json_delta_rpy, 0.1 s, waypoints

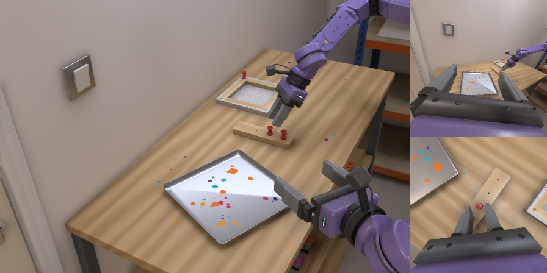R 527 -168 74, 43 18 -88, 39 -92 0, 30. L 459 380 300, 60 -80 -7, -80 -60 -5, 94. Base. Camera 503 1014 819, 17 -81 -56, -98 -17 -5

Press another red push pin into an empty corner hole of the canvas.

{"right": {"position": {"x": -0.3, "y": -1.0, "z": 0.2}, "rotation": {"roll": 0.1, "pitch": 0.1, "yaw": -0.6}}, "left": {"position": {"x": -0.5, "y": -0.7, "z": -0.2}}, "base": {"forward": 0.1, "left": 0.0, "turn_left": 0.0}}
